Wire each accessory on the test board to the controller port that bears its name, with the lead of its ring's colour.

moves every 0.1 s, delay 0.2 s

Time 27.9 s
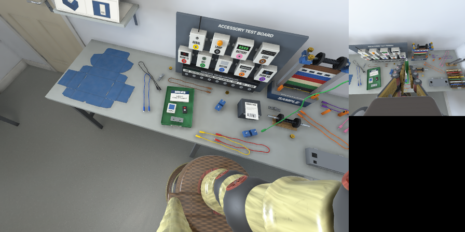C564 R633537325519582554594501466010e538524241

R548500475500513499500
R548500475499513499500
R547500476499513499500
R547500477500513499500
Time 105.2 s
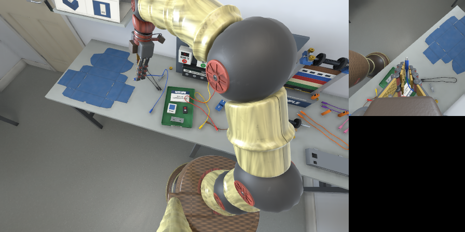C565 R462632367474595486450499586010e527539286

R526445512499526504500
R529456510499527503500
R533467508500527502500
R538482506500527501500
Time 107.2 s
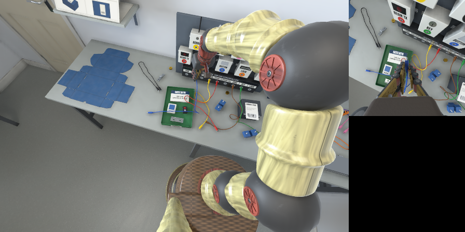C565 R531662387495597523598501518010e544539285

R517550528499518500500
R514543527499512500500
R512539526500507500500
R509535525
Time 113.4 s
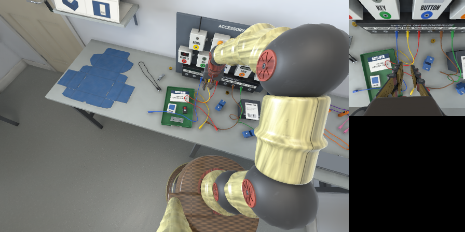C565 R550680382505598518596500473022e547544290

B496486500
B495478500
B493471501
B491464501
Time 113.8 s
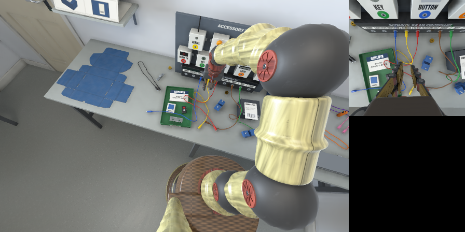C565 R551679382505598518596499473022e548543289

B489457500
B488451500
B487446501
B486442501
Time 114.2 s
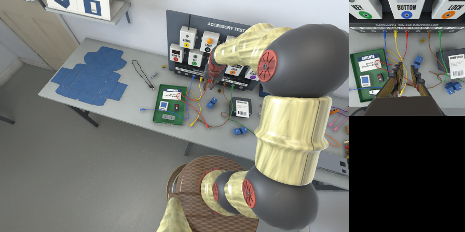C565 R551679382505598518596500473022e548543289

B485438501
B484435501
B484434501
B484434500
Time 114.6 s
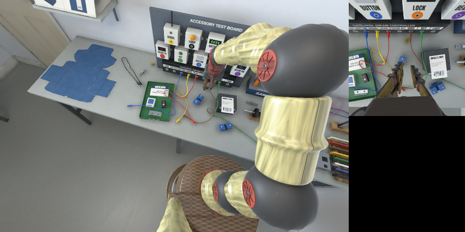C565 R550679382505598518596500473022e547543289

B484434500
B484434501
B484436501
B485439501
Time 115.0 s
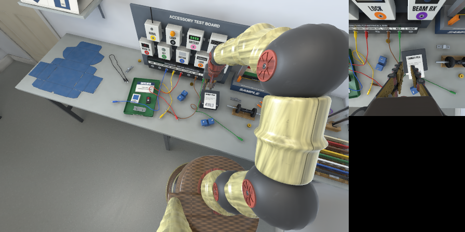C565 R550680382505598518596500473022e547544289

B486444501
B488448501
B489453500
B490459500
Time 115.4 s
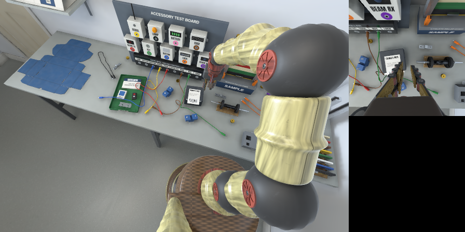C565 R549679382505598518596500473022e549544289

B491466500
B493474501
B496481500
B498488500
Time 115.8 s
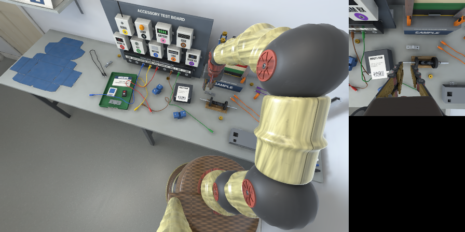C565 R549680382505598518596500473022e546544290

hold
hold
hold
hold
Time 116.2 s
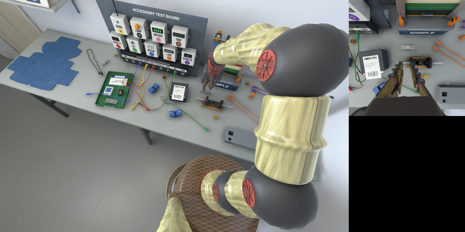C565 R549680382505598518596500473022e546544290

hold
hold
R511500499
R522502500500499500500
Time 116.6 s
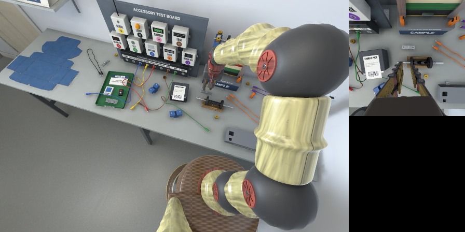C565 R550679382505598518596500473022e547543289

R536504501500498500500
R546506502500497500500
R555507502501497500500
R561508502501497500500
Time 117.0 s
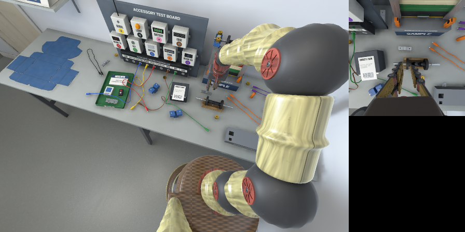C565 R558681382505598518597500475022e550544291

R563508502500497500500
R564508502500497499500
R564508502501496499500
R564508502501496499500
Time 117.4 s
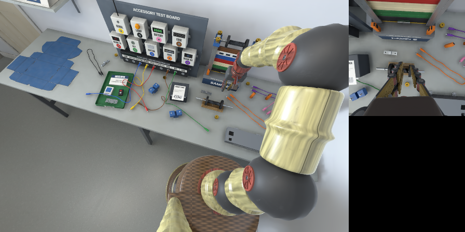C565 R582685383503598518598501479022e560547295

R564508502501497499500
R564509502500497499500
R563509502500497499500
R563509503500496499500
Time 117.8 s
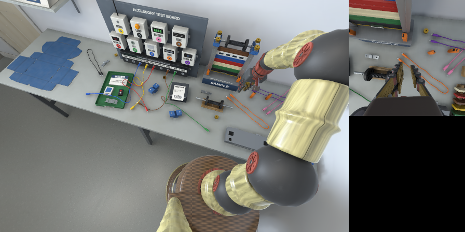C565 R608689384502598519599501485022e572552299

R563508503501496499500
R561508502501497499500
R554507501501498499500
R546506502501498499500
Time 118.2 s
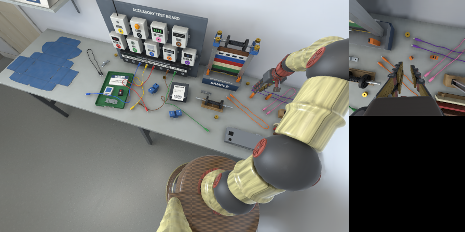C565 R635693385501598519599501490022e587561304

R535504502500498499500
R524502501
R511500500500499498500
R503498499
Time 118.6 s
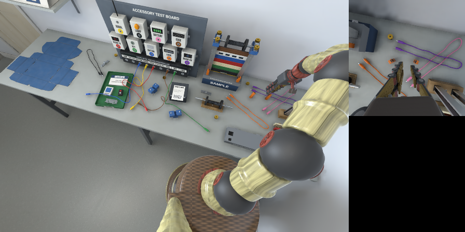C565 R654697386500598519600502493022e598569306

hold
hold
hold
hold
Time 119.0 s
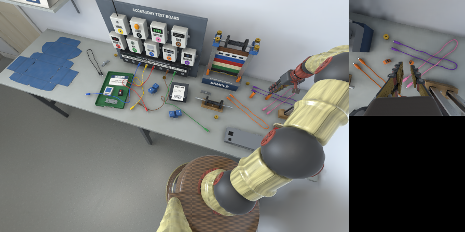C565 R658697386501598519600500494022e600570307

R499499500
R498499500
hold
hold
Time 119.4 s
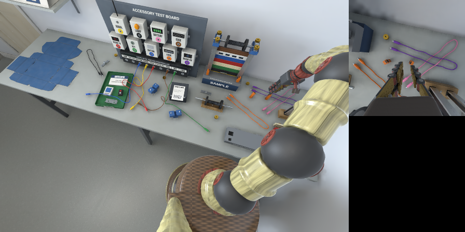C565 R658698386501598519600500494022e600570307

hold
R498498503501496500500
R496498507501491500500
R494499512500486500500
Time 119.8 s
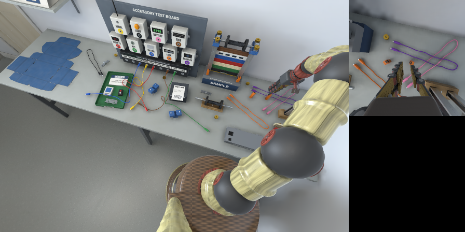C565 R657698386501598519600500495022e600570307

R492499516500482500500
R491500519500478500500
R490502520500475500500
R490503521501474500500
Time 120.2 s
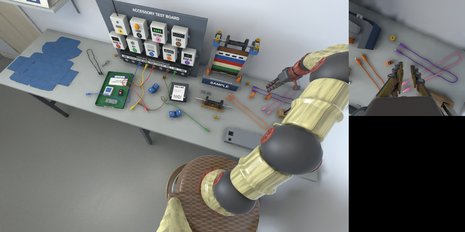C565 R655698392497598519599500517022e600573310

R490503521501474500500
R490505520501474500500
R491506520501474500500
R491508520501474500500
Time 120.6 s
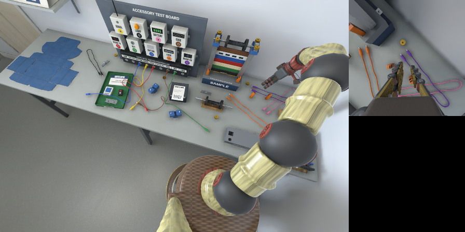C565 R652700401490598516586500552022e602580316

R491508519501474500500
R491508517501477500500
R493506514501480500500
R495505510501485499500
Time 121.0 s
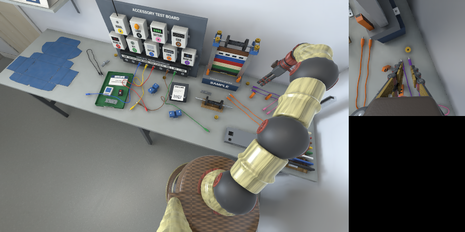C565 R648704410484598511560500580022e603590323

R496503507501490499500
R497500503500495500500
R498498500500498500500
hold
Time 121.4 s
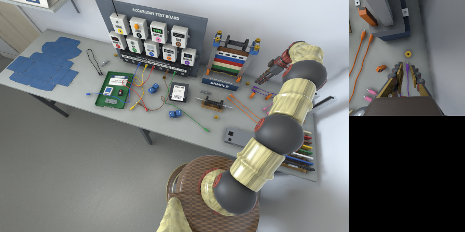C565 R647707414483598509543500590022e603597327

hold
hold
hold
R502504498
R505511497
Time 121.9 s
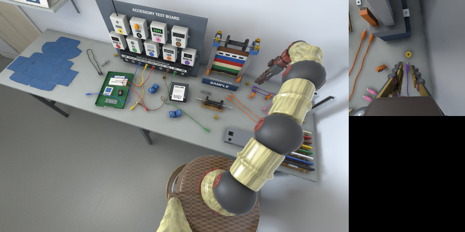C565 R647707414482598508543500590022e603598328

R509519495500501500500
R510522496
R507523496
R503520497
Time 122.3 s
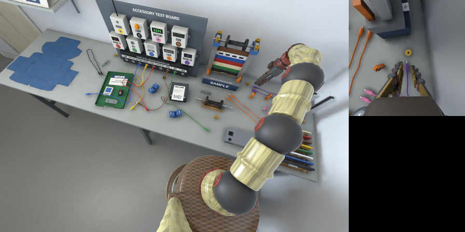C565 R649712413482598508543500590022e605601328

R500516498
R499512498
R499506499
hold
